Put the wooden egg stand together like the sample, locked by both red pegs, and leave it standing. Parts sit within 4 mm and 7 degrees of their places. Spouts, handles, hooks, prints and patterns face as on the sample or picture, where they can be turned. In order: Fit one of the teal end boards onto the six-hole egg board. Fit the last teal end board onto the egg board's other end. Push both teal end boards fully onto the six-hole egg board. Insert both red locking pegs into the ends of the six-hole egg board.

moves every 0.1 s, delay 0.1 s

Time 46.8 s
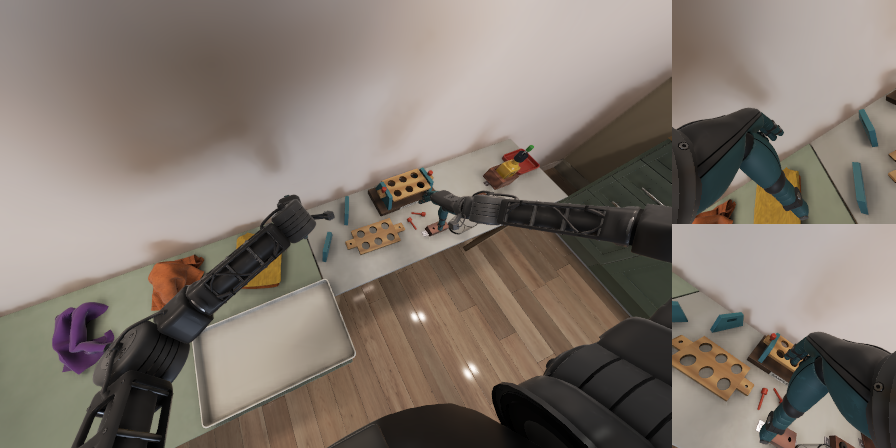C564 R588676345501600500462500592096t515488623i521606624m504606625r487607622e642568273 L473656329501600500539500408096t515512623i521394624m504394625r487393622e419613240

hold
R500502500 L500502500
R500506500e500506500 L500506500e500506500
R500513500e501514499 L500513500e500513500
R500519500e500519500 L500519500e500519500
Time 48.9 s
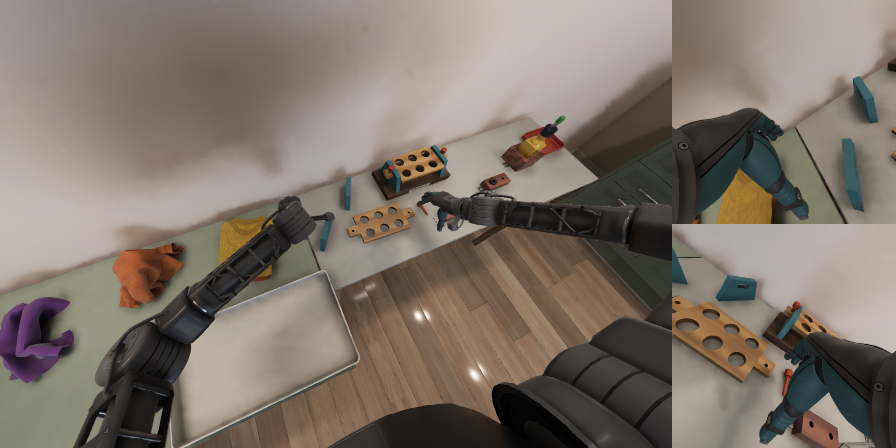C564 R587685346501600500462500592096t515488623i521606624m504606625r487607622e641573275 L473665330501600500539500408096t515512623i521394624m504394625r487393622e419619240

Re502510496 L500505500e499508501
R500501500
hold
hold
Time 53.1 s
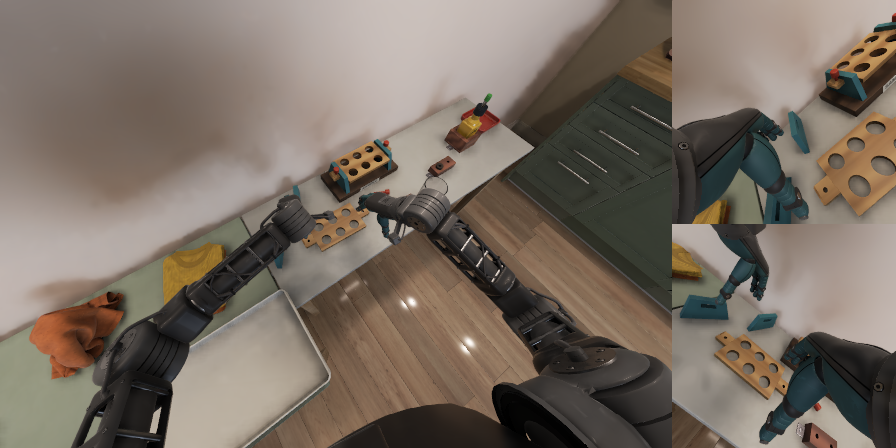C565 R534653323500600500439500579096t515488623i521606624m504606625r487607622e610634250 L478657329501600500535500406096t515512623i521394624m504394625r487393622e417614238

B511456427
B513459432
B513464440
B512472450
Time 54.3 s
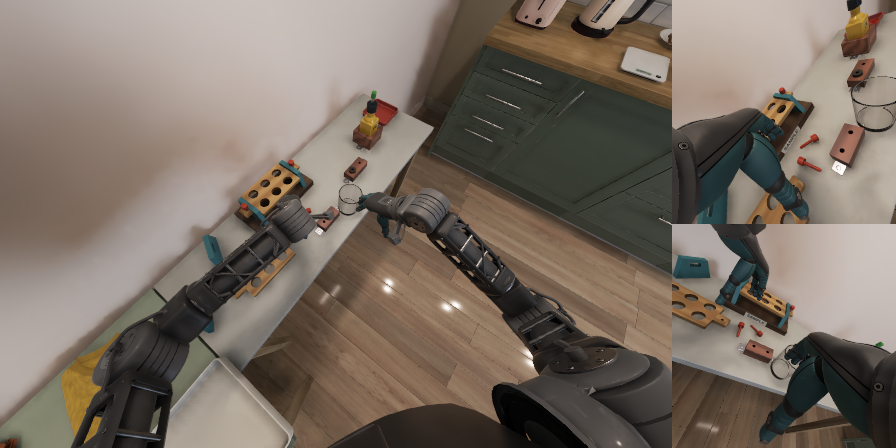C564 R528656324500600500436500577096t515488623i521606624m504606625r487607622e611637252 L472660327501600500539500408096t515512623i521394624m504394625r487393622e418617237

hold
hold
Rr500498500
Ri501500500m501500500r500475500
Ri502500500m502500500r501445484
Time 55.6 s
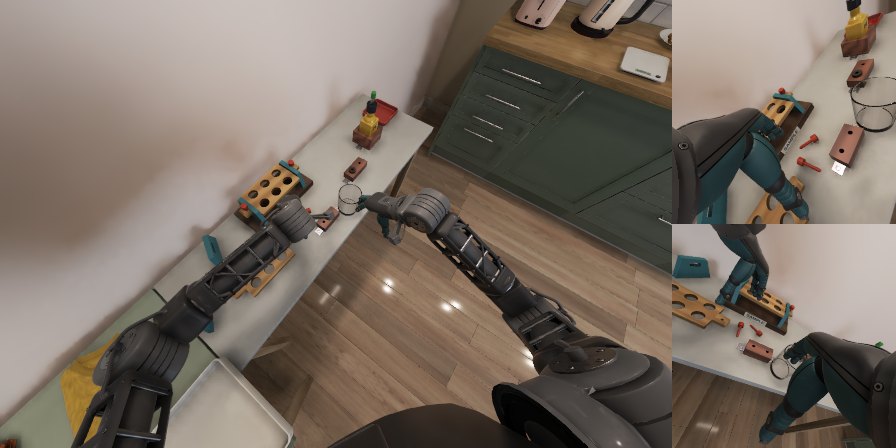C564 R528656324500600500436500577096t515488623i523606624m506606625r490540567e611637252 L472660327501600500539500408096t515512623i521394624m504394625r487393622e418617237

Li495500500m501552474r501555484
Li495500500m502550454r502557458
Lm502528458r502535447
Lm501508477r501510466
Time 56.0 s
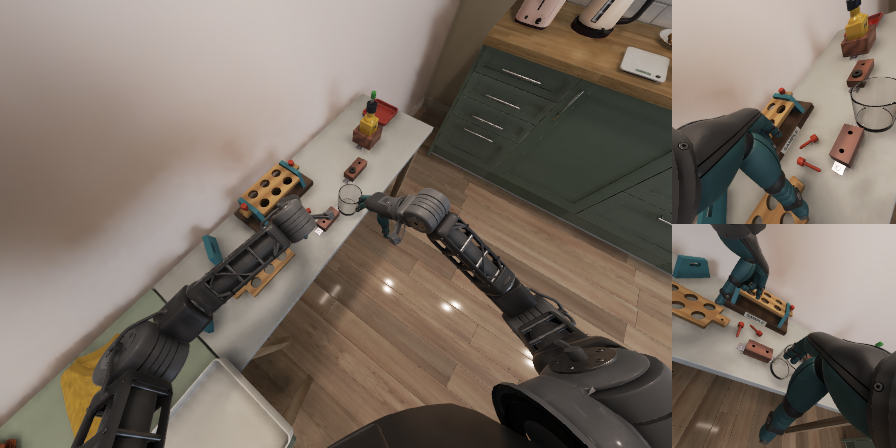C564 R528656324500600500436500577096t515488623i523606624m506606625r490540566e611637252 L472660327501600500539500408073t515512623i516395624m505453588r489456591e418617237

Lm500501493r501501486
Lm500500498r501500496
hold
hold
hold
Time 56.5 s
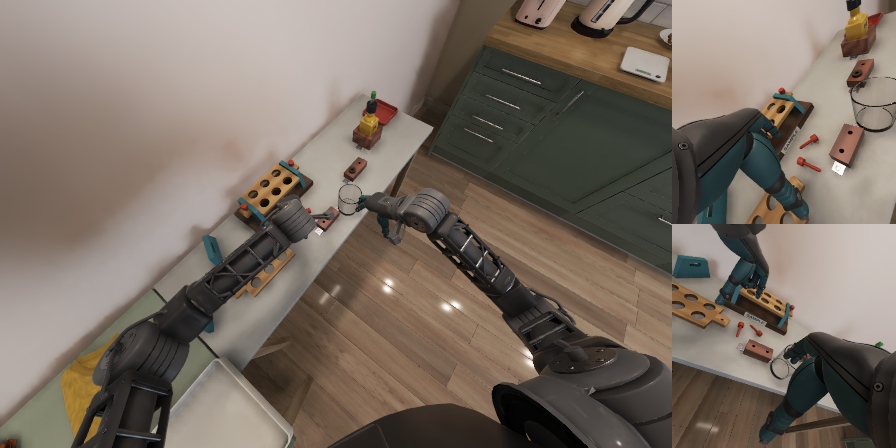C564 R528656324500600500436500577096t515488623i523606624m506606625r490540566e611637252 L472660327501600500539500408072t515512623i515395624m506456574r490459567e418617237

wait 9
R493502499t500502501i500497501m500498500 L495501496499503499500t500498501i500504501
R485505497500499500500t500510501i500492501m500489500 L488503490499507497500t500488502i500517502
R473509494500498500500 L477505482498513495500t500488501i500517501
R463512492500498500500i501495500m500495500 L469507474497519493500t500488500i500513500
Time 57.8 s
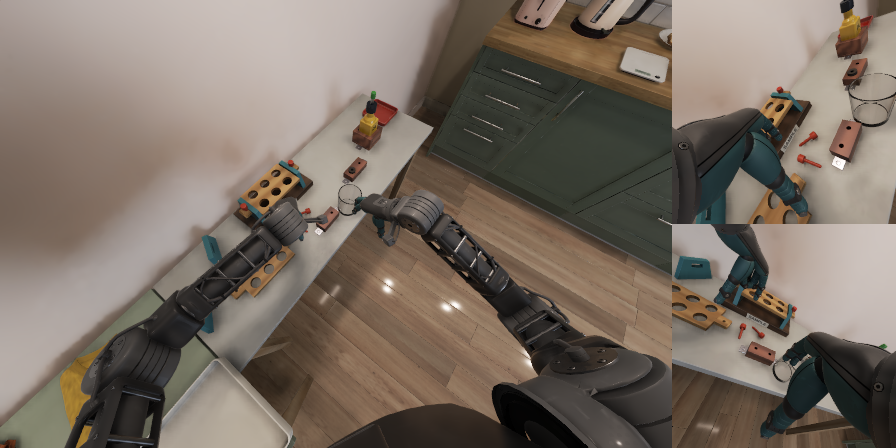C565 R519654321500600500435500576090t515494624i523599626m506599625r490540566e604634251 L464657322504600499532498405060t515506624i515406626m506456574r490459567e410613233

R453515491500497500500t500504501m500499500 L461508468496524491500t500493500i500511500
R446518490500497500500t500501500i500499500 L455508464495526489500i500513500e452484451
R444519489500497500500i500499500 L453508462495527489500t500496498i500512500
R443519489500497500500t500499500 L453508462495527489500t500491500i500510500
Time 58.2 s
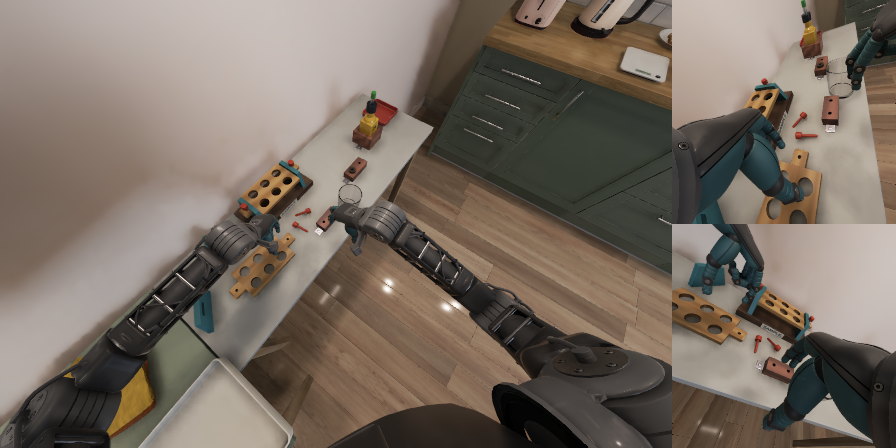C565 R499661317501600500432501573082t515499625i524596625m506596625r490540566e591639254 L448661307515598489497490401042t515496625i515423625m506456574r490459567e391610215

R444518489500497500500 L454508462495527489500t500489500i500505500
R444518489500497500500 L453507462495527489500t500488500i500504500
R444518489500496501500e460502506 L453506462495527489500t500490500i500502500
R444518489500496501500e469494521 L454506463495527489500t500501500i500502500
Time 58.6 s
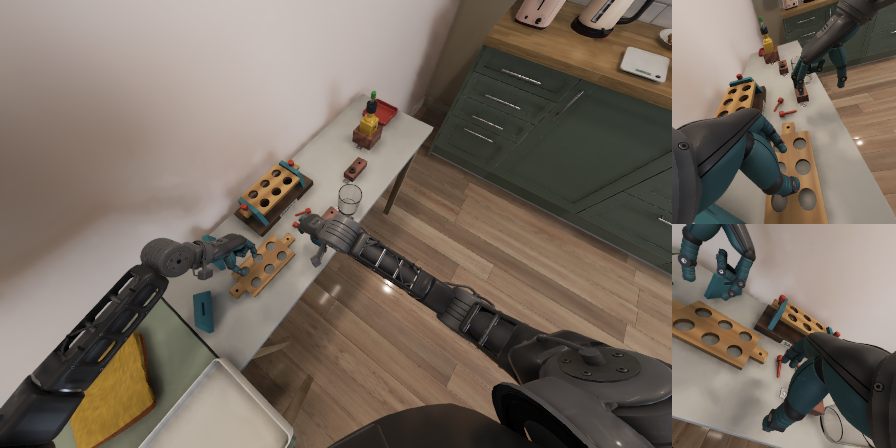C565 R475669312501600499429501570083t515498625i524595625m506596625r490540566e573643256 L429664291522594475457487411025t515483624i515430625m506456574r490459567e380603198

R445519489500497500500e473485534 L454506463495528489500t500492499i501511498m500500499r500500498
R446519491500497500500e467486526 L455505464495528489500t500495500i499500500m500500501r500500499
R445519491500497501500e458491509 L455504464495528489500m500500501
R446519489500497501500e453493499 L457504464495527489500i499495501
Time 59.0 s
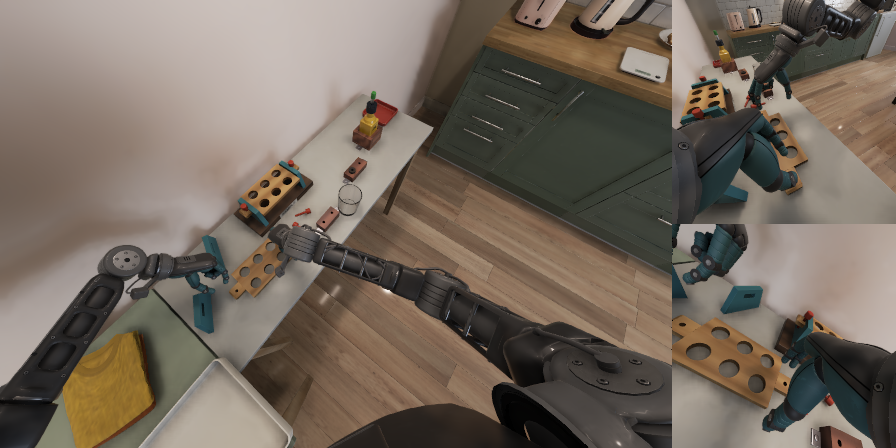C565 R451677307501600500425501567083t515498625i524595625m506596625r490540566e559639266 L409666274524588460424491435017t515477624i515434625m506456574r490459565e378601193

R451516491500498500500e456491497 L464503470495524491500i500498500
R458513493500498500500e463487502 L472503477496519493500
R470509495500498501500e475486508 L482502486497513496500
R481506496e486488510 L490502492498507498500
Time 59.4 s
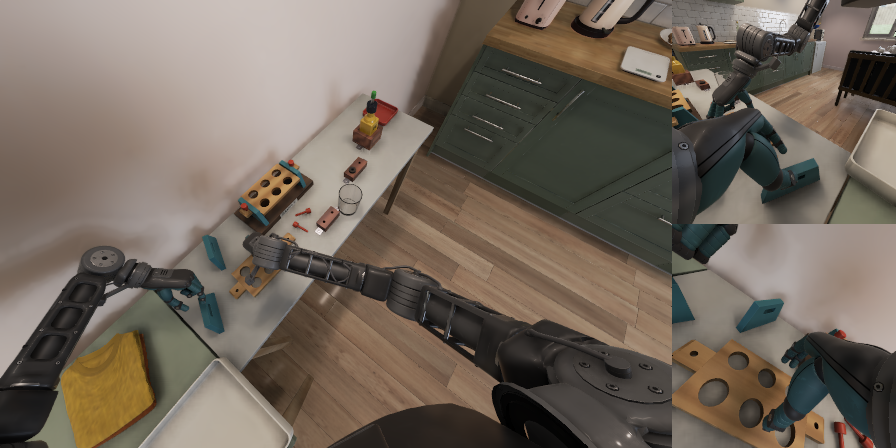C564 R435683310502600500423501564083t515498625i524595625m506596625r490540566e543634271 L398666268521583449407500462018t515477625i515431625m506456575r490459566e382601204

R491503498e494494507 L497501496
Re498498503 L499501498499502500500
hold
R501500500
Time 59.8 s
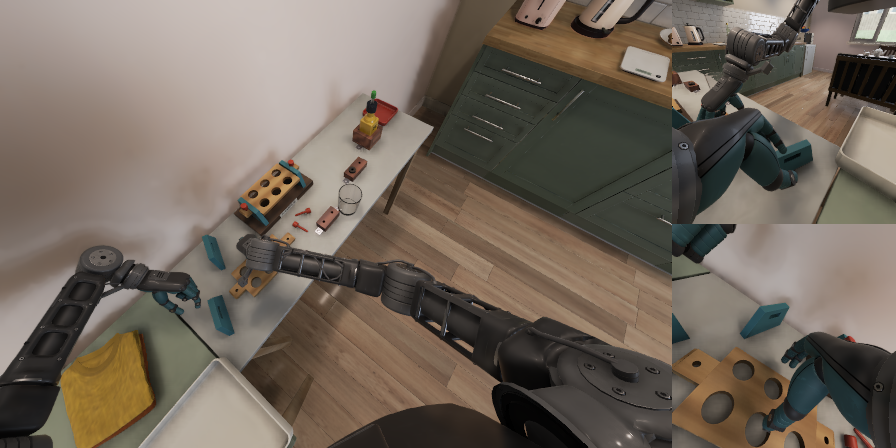C564 R433688305501600500423501564083t515498625i524595625m506596625r490540566e541635271 L398671262519582446406500466018t515477625i515431625m506456575r490459566e384605201

R501501500 L501500500500499500500
R500505500500499500500 L507502499500497501500
R499509500e499497504 L514504498500494501500
R499514499e499494507 L523507496499491500500
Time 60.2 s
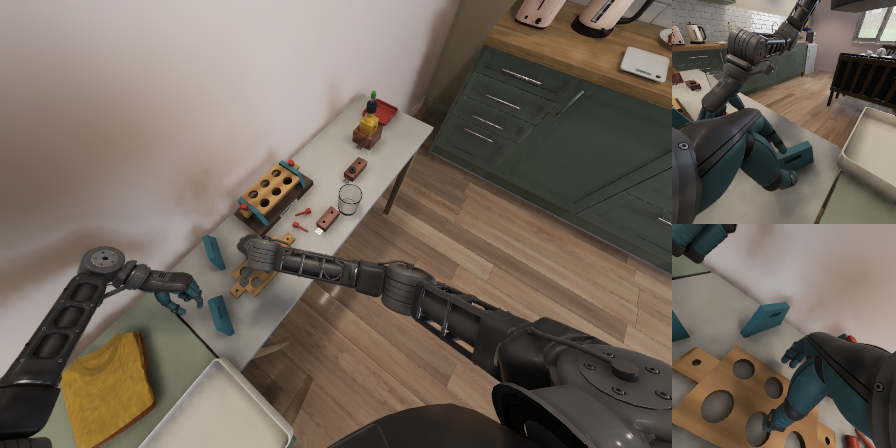C564 R433690305501600500422501563083t515498625i524595625m506596625r490540566e541635271 L400671262520582447407500464018t515477625i515431625m506456575r490459566e384606201

R499516500e498494508 L528510494499489500500
R500515500e498495506 L524513495500491500500
R500512500e499496505 L515514497500494500500
R500507501e499496505 L506514499
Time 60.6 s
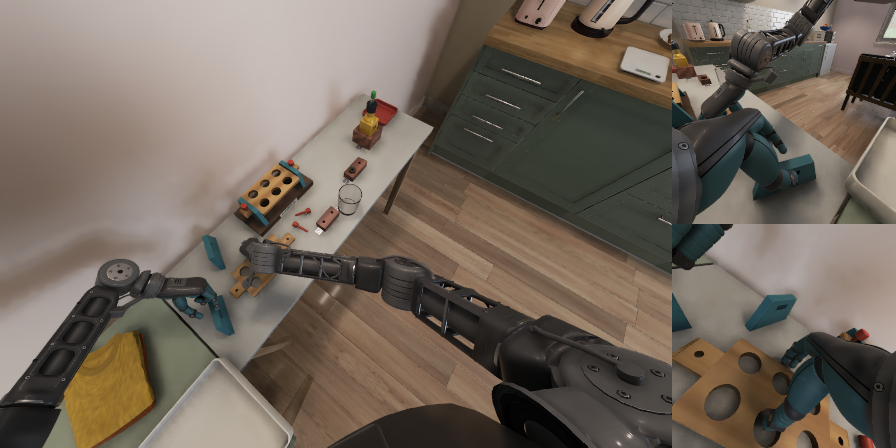C565 R428692303501600500422501563083t515498625i524595625m506596625r490540566e535629271 L405672258527582449412499452018t515477625i515431625m506456575r490459566e379603192

R500504501e499497504 L502514500
Re500498503 L500511499
L500507500
Rm501499500
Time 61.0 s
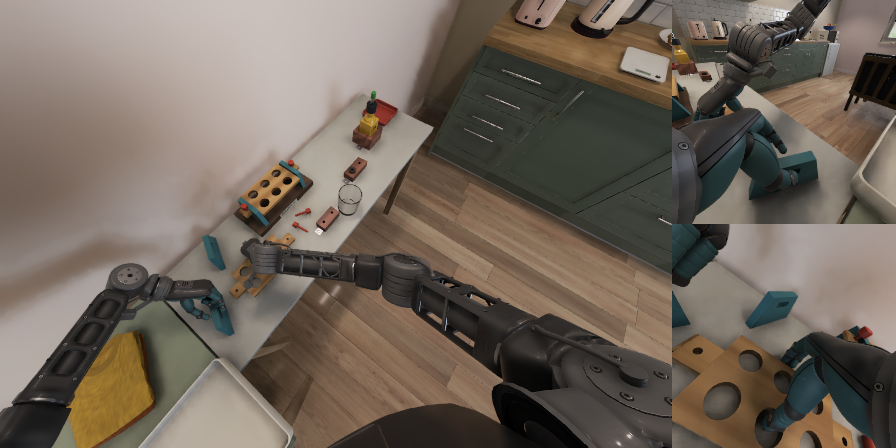C565 R428693303501600500422500563083t515498625i524595625m506596625r490540566e535627273 L406677258528582449413499451018t515477625i515431625m506456575r490459566e380605192

L500501500
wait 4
R500501499
hold
hold
R500501499t500504500i500495500m500494500 Lt500494500i500505500
hold
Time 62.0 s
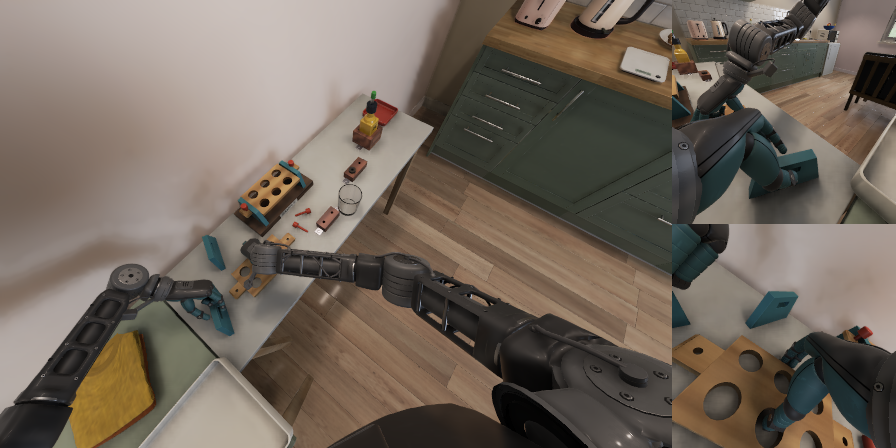C565 R428693303501600500423500563083t515498625i524595625m507596625r490540566e535627273 L406677258528582450413499451018t515476625i515431625m506456575r490459566e380606192

Ri500495500 Lt499494500i500505500
R500501499500500499500t500503500i500495500m500495501 Lt499495500i500505500
Rt500503500i500495500m500495501 Lt500495500i501505500
Rt500503500i499500500m500495500 Lt500495500i500505500
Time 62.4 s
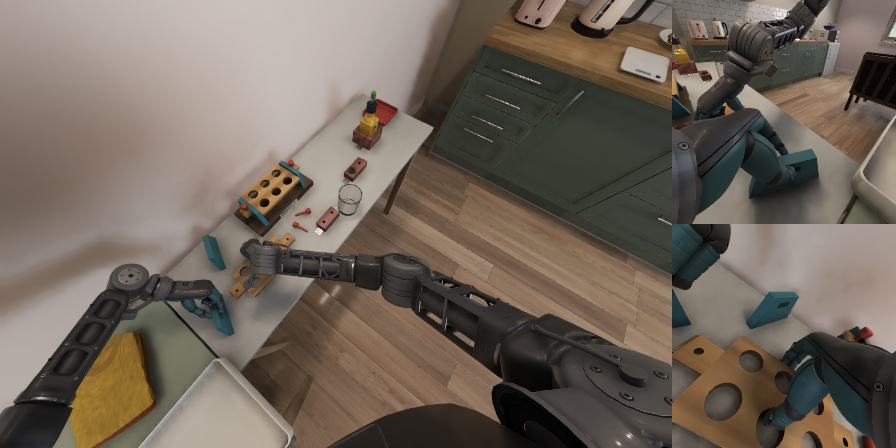C565 R432693307501600501422500563072t515503625i524588625m506591625r490540566e539627276 L410677262528582450413499451007t515469625i515438626m506456575r490459566e384605196

Rt500503500i500502500m500495500 Lt500497499i500503499
R501501500t500499500m500495500 Lt501490496i501510496m500500497r500500499
R501501500t500498500m500495500 Lt502483494i503517494r500500497
Rt500506500i500496500m500497500r500501499 Lt502480493i503518493m500500497
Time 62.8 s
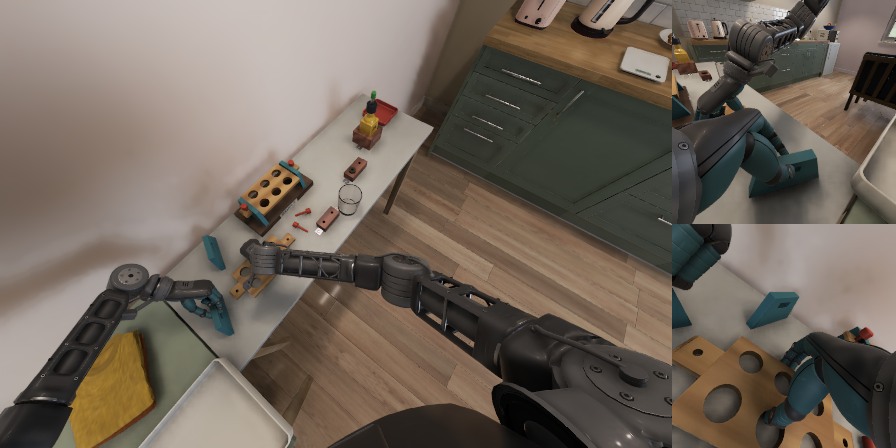C565 R428693303501600501422501563070t515504625i524589625m507588625r490540566e535627273 L406677258528582450413499451004t515467624i516440625m506456573r490459565e380606192

Rt500515500i500493500m500494499r500500497 Lm500500497r500500497
Rt501521499i499490500m500491499 Lm500500497r500500497
Rm500490499r500500497 Lm500500497
Rt501520499i499490500m499488499r500500497 Lm500500497r499500497
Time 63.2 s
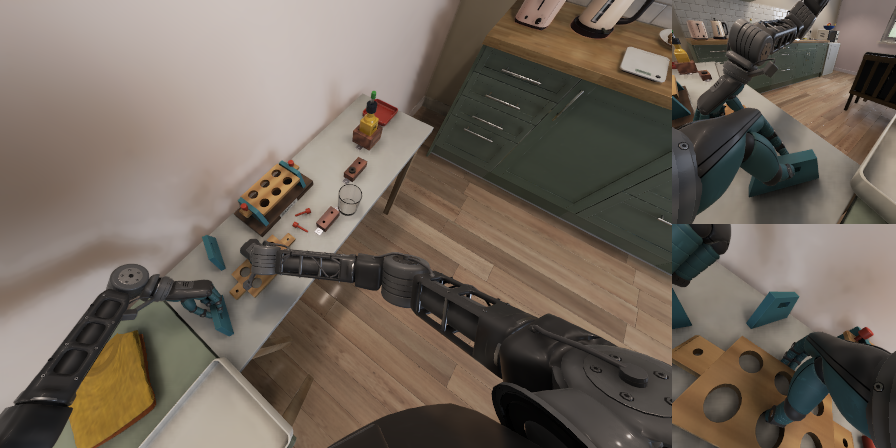C565 R428693303501600501422501563066t515506625i524587625m507587625r490540564e535627273 L406678258528582450413499451004t515467624i516440625m506456570r490459561e380606192

Rr500500497
Rr500500497 Lm500500497r500499497
hold
R502500500r500501497 L501498501500499500500m500500497r500499498
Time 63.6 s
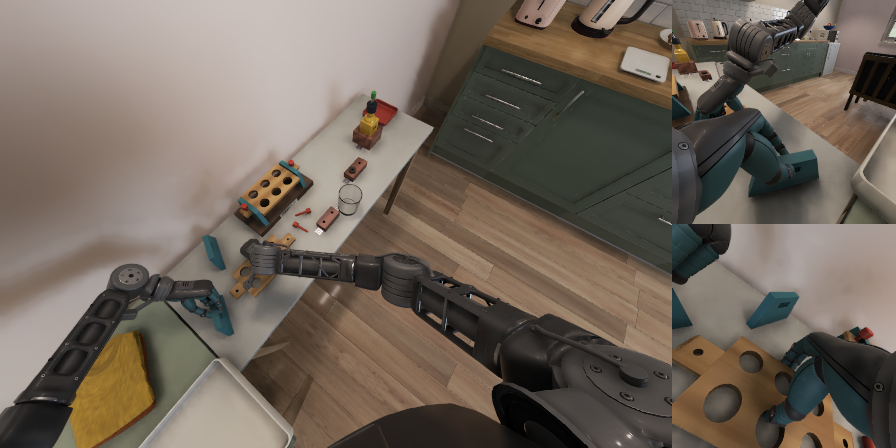C565 R432693307501600501422501563066t515506625i523587625m506587625r490540560e539627276 L410677262528582450413499451004t515467624i516440625m506456566r490459557e384605196

R503498499500500500500 L501494503
R505496497 L503488507500499500500
R507493494r499501499 L505480513501498500500m500499498r500499499
R511491492 L508471520500497500500
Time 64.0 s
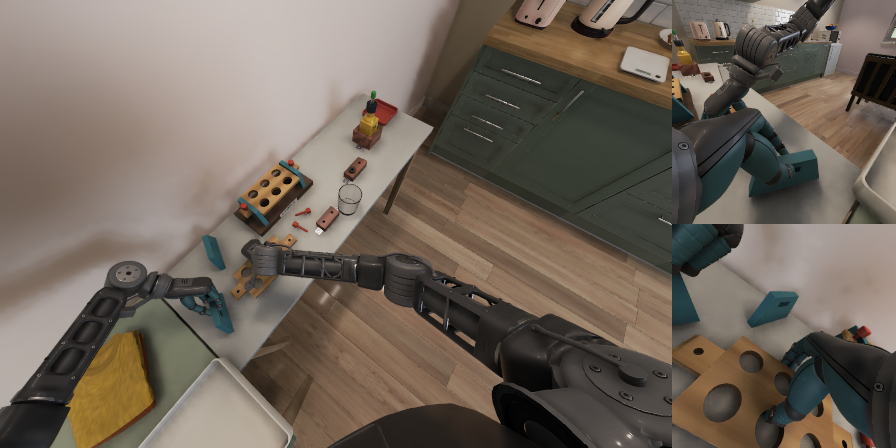C564 R434696304501600501422501563065t515506625i523586625m506586625r490541557e541632275 L412678262528582450414499449004t515467624i516440625m507456564r490458556e385609194

R515491489 L511464526500496500500
R517493486t500520498r500501499 L513461531500496500500
R517495483 L514461532500496500500
R516497481 L515462533500495500500
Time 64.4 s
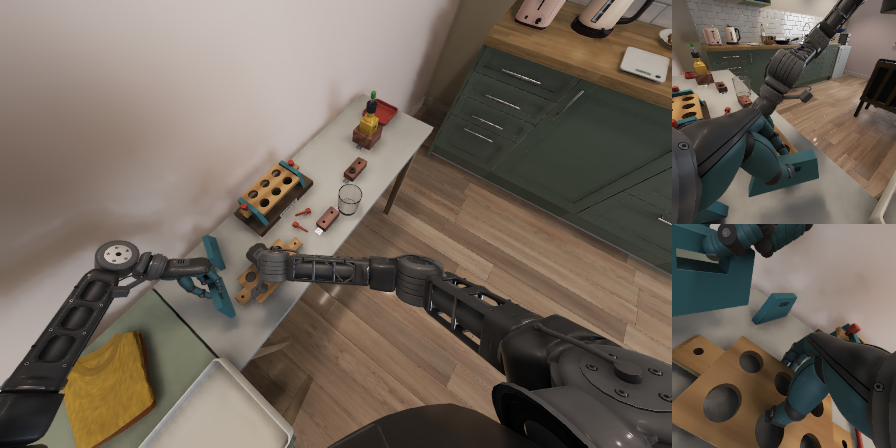C564 R441693299501600501422500563065t515506625i523586625m506586625r490542556e549635276 L417663274531582452417499445004t515467624i516440625m507455562r490457555e384606198

R515498481 L517463535500495500500e503492523
R513500480 L519467537500494499500e505492526
R509500480 L521471538500494499500
R506501480 L524479539500494500500
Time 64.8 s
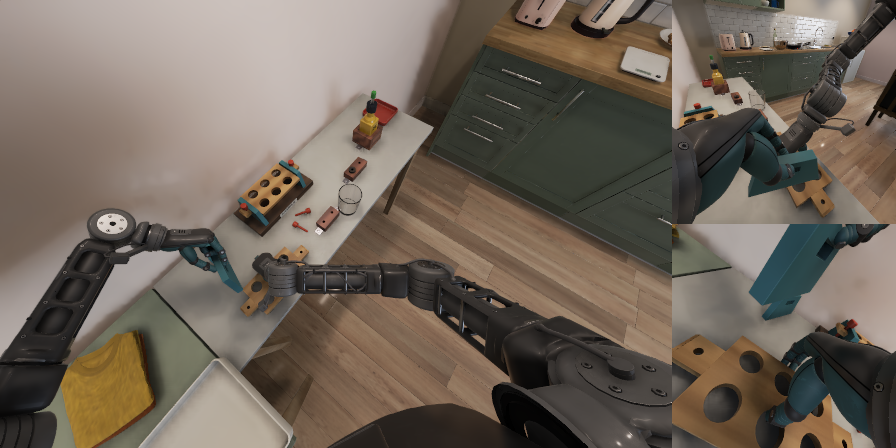C564 R447693290501600501422500563065t515506624i523586625m506586625r490543556e556638274 L424648289535582455422499438004t515467624i516440625m507455562r490457555e386603208

R502501481 L527487540500494500500
R498500485 L530498540500493500500
R493498489500499499500e493499499 L531508538500493500500
R490496495e490497502 L531517536500493500500
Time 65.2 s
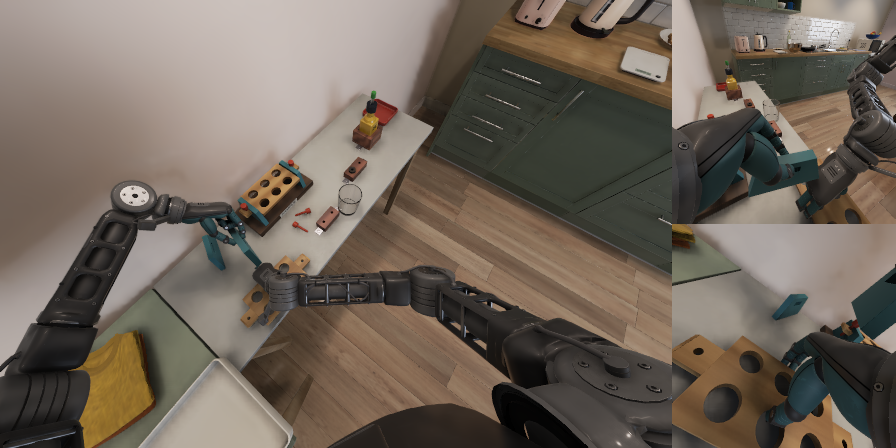C564 R447693283501600501422501563065t515506624i523586625m506586625r490543556e558640271 L436644306539582458428499431004t515467624i516440625m507455562r490457555e392603221

R489495502e489496502 L530524534501494500500
R488493508e489495503 L530530530501494500500
R487491513 L529535526501494500500
R486490519 L527539522500494500500
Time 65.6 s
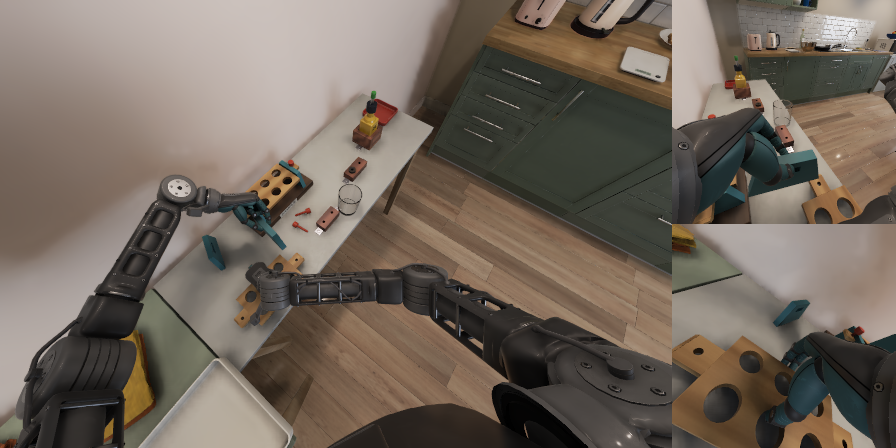C565 R438687282502600501422501562065t515506624i523586625m506586625r490543556e548635269 L445651318543582461434499425004t515467624i516440625m507455562r490457555e398603231

R486489524 L525543518500495500500
R488489528 L523543513501496500500
R489490528 L519539509501497501500
R492492524 L513530506
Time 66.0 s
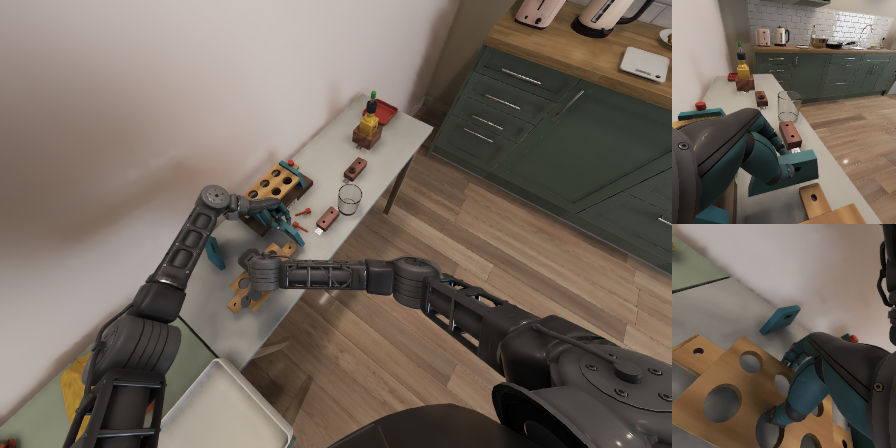C564 R437687295502600501422501562065t515506624i523586625m506586625r490543556e547635275 L460673327546581464439500421004t515467624i516440625m507455562r490457555e416612240

R494494517500500501500 L508521504
R497497510 L505512502t504481493
R499499505
hold
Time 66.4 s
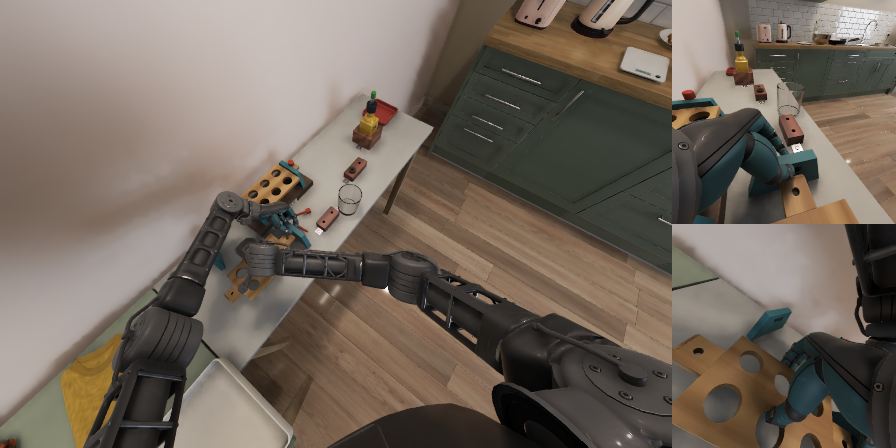C564 R435685301501600500422501562065t515506624i523586625m506586625r490543556e544632277 L463681329546582465440499420004t515467624i516440625m507455562r490457555e425614243

R499499500
hold
hold
L499500500
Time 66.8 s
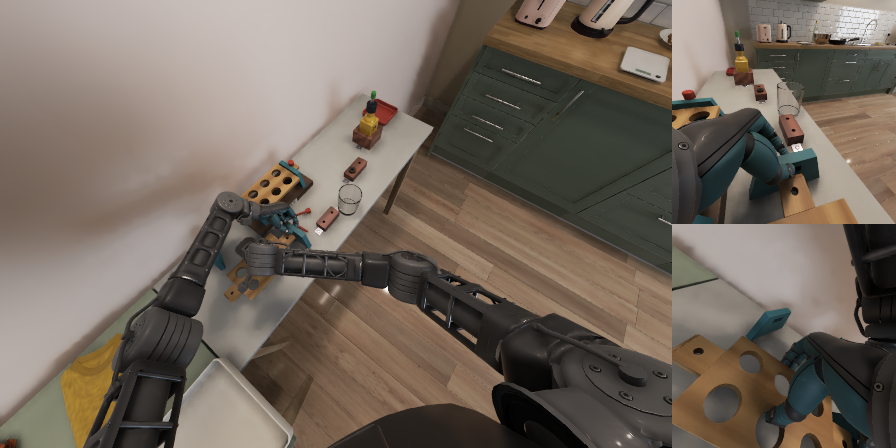C564 R434685301501600501422501562065t515506624i523586625m506586625r490543556e544632277 L463681329545582465440499420004t516466624i516440625m507455562r490457555e425614243

L499500500501501499500
L499501499501502499500
R500499500501500499500 L500501498501502499500t501482494i503518493
L499500498501502499500
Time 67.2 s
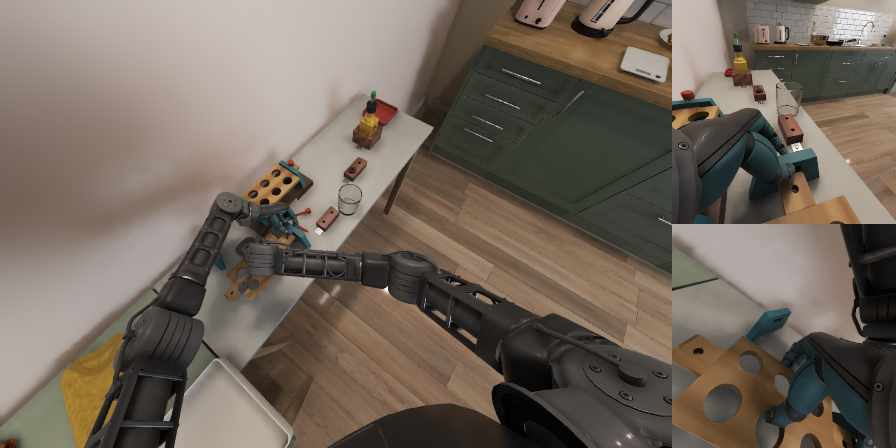C564 R434685301501600501422501562065t515506624i523586625m506586625r490543556e544632277 L463681328545582465438501421004t516466624i516440625m507455562r490457555e425614244

L496500496501501499500
L495500494
Rt499520499m501489498 L495500493e487501493
L495500494
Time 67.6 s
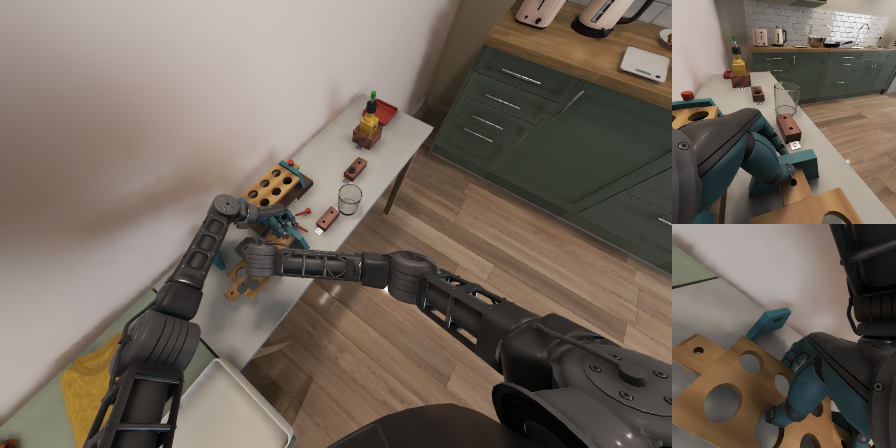C564 R434685301502600501422501562065t515506624i523586625m506586625r490543556e544632277 L462681326546582465437502422004t515466624i516440625m507455562r490457555e423615242

L495500497
R501500502500500500500
L499502499
L500502501
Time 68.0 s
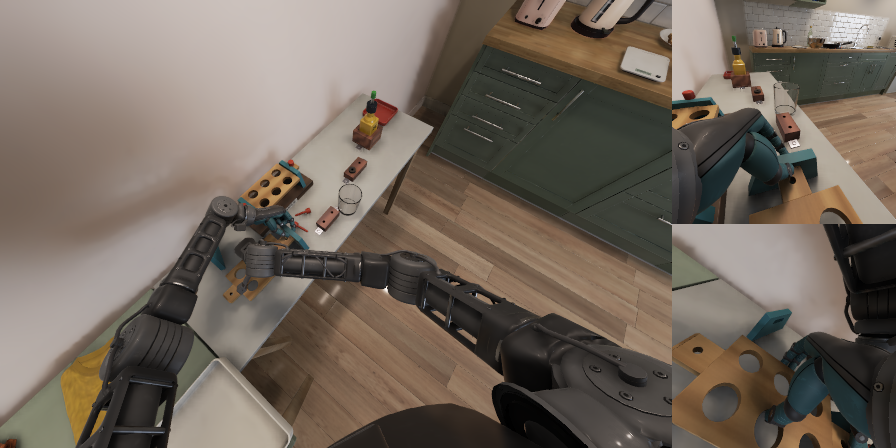C564 R434684301501600501422500562065t516506625i524586625m507586625r490543556e544632277 L461681325546582466437503422004t515465624i515439625m507455562r490457555e420615240

R501501502500500500500
hold
R501500501
hold
hold
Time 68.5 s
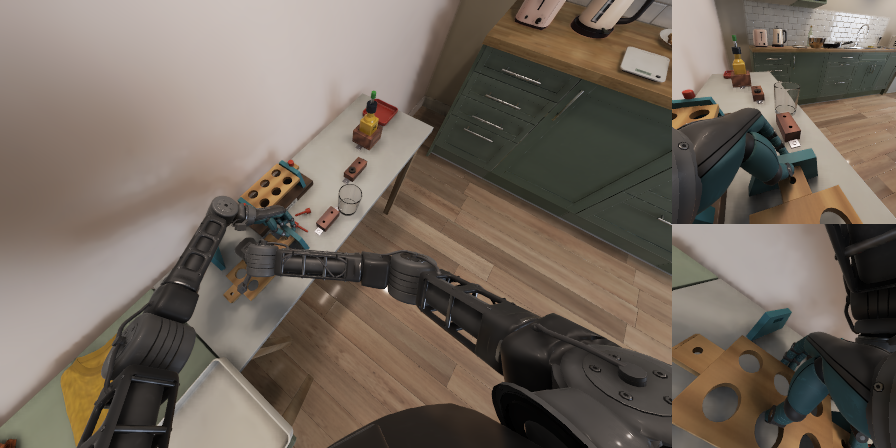C564 R434685301501600501422500562065t516506625i524586626m507586625r490543556e544632277 L461681326546582466437502422004t515466624i515439625m507455562r490457555e421615241

L500501500499500501500
R502499502 L501501501498500502500
R503499504 L501501501498500502500
R503499505 L501501502497500502500
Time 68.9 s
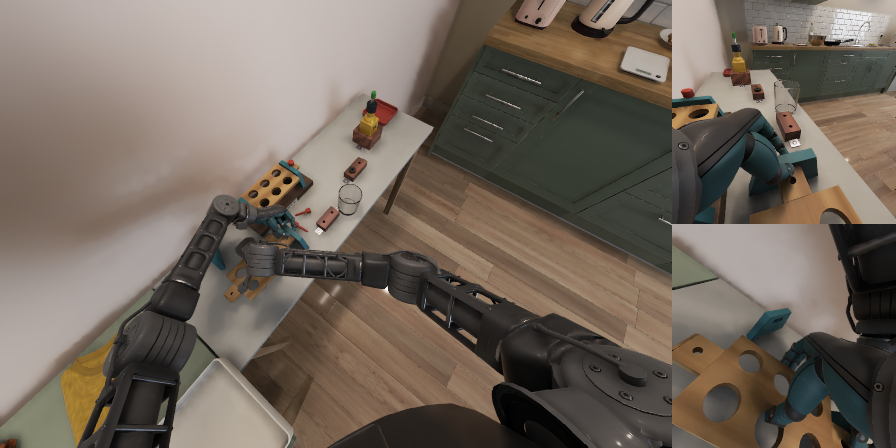C564 R435685301501600501422500562065t516506625i524586626m507586625r490543556e544632277 L461681326545582464437500422004t515466624i515439625m507455562r490457555e422615242

R503499505 L500501501
R504500505 L500501500499500501500
hold
R501500502t496520498
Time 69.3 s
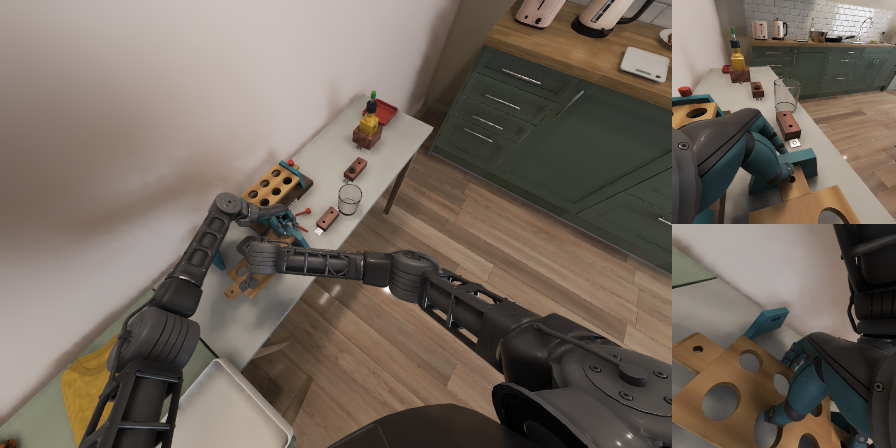C564 R435684303501600501422500562065t517506625i524586626m507586625r490543556e545632277 L462681327544582462438498422003t515465624i515438625m507455562r490457555e423614243

R500500501
R500500500
hold
hold
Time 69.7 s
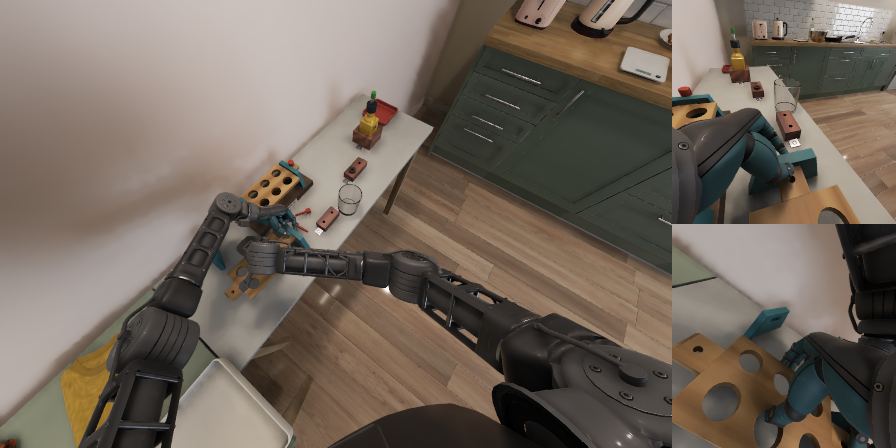C564 R435685302501600501422500562065t516506624i524586626m507586625r490543556e545632277 L462681327544582462438497422003t515465624i515438625m507455562r490457555e423614243

hold
Lt501492498i502510497
Lt500499500i500501500
Lt500502500i500498500
Lt500504500i500497500
Lt500510500i500494499m500500502r500501503
Lt499512500i499494499m500502507r500502506
Lt500507500i500495499m500502507r500503507
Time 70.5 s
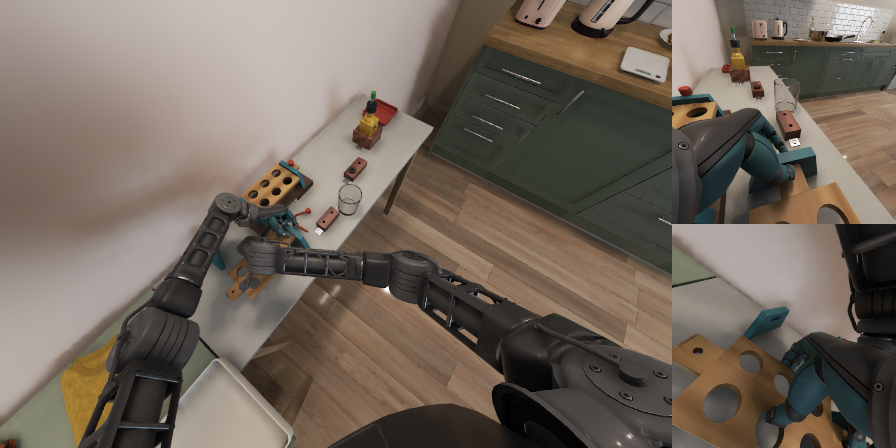C564 R435685302501600501422500562065t515506624i524586626m507586625r490543556e545632277 L461681326543582462438497422011t515469624i515433626m507455563r490457556e423614243

Li500499500m500501507r500501506
L500498501i500502501m500500505r500500504
L500495500t499504501m500500504r500500503
L497490501500501501500t499504501
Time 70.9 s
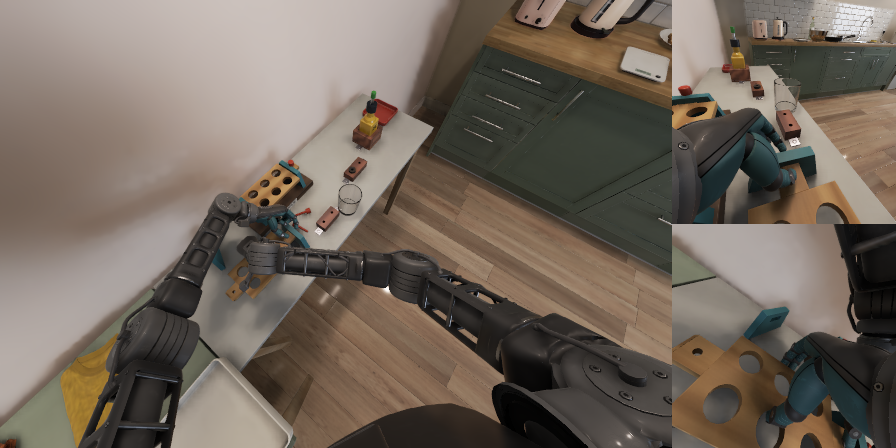C564 R435685302501600501422500562065t514506624i524586626m507586625r490543556e545632277 L461681326543582462438497422016t515474624i515429625m507457572r490460564e423614243

Rt501521499i500491500 L492485501501501502500t500501501
L484480503504502503500t500499500
L473478504508503506500
L462477505512505509500
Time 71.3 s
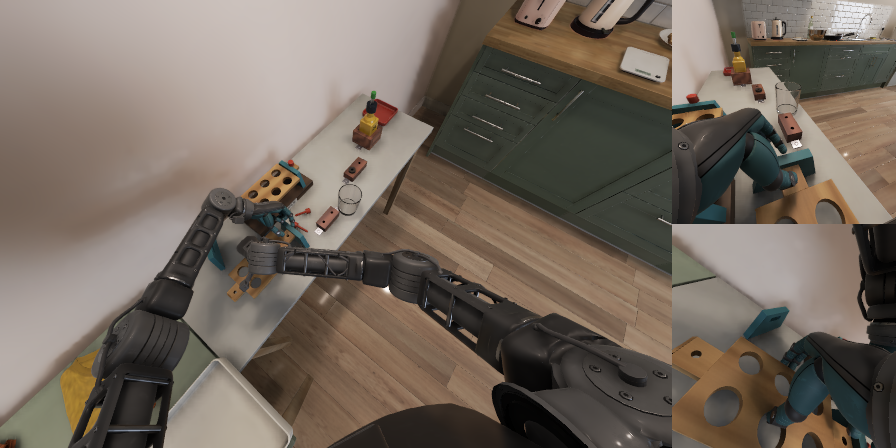C564 R435685303501600501422500562065t513506624i524586626m507586625r490543556e545632277 L458676327541584464436497423018t515477625i515430626m507457574r490460566e419612242

L453479504516507513500
L448484500519509515500
Rt503521499m499489499 L445489495519509515500e466490475
L445494488519509515500
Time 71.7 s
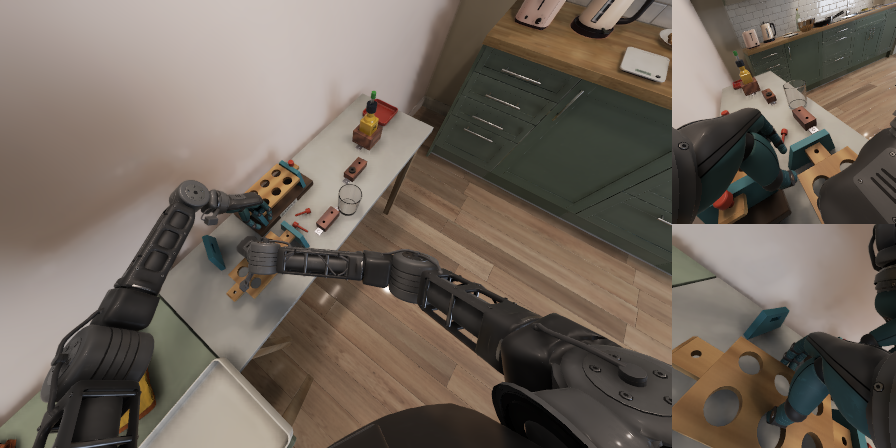C564 R435685303501600501422500562065t513506624i524586626m507586625r490543556e545632277 L439668329522596481429502429017t515476624i515430626m507457574r490460566e406608235

L445498483519509515500
L447502477518508514500
L449505472517508514500
L454508471516508513500e477499453
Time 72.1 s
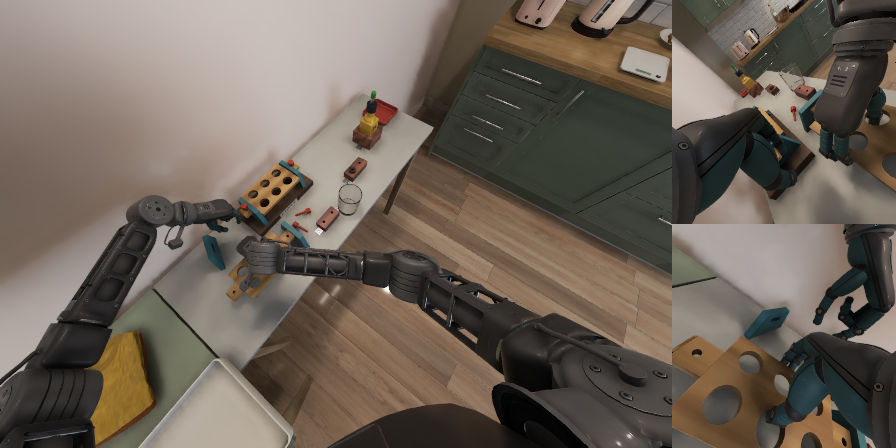C564 R435684303501600501422500562065t515506625i524586626m507586626r490543556e545632277 L415666323499600507420504440017t515476624i515430626m507457574r490460566e393606220

L460510473515507512500e481497458
Re500497503 L470508479512505509500
L480507485508504506500
L489504492505502504500
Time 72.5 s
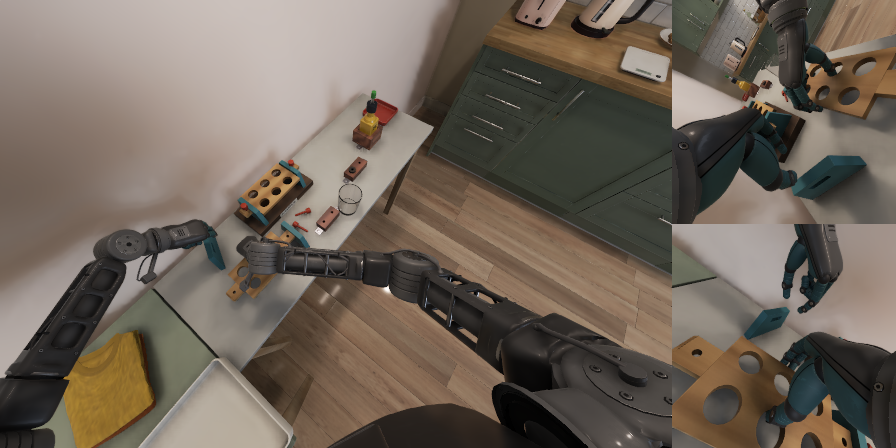C564 R435685302501600501422500562065t515506625i524586626m507586626r490543556e545631278 L397670312484594529414501449017t515476624i515430626m507457574r490460566e384605202

L496503496502501502500
hold
hold
L500500501
